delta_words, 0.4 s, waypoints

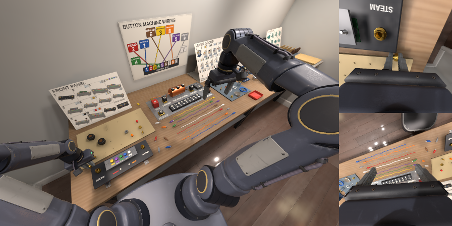R 222 349 423, 0 100 0, -95 0 -31, 110. L -443 672 193, 0 100 0, -84 0 -55, 14. Base. Camera 704, 0 75 66, 100 0 0

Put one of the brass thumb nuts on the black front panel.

R right 0 tipaway 0 L left 14 up 25 near 34 close 14 B500500500
